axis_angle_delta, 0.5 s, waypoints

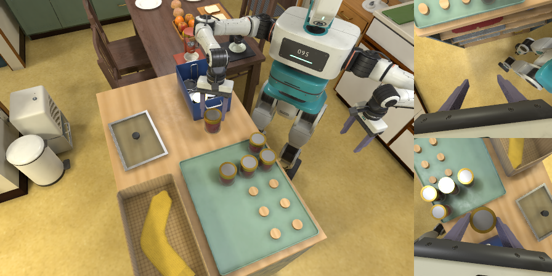R 560 -185 229, 16 6 -99, 36 -93 0, 73. L 322 329 178, -1 0 -100, -64 -77 1, 84. Base. Camera 1158 181 1068, -48 -32 -82, -55 83 0

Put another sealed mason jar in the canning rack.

right position: -11.4 -14.0 0.1; rotation: 0.00 0.22 -0.98 2.0; gripper: 6.4
left position: 0.0 0.0 0.0; rotation: 0.81 -0.59 0.04 0.1
base: 0.0 0.0 0.0
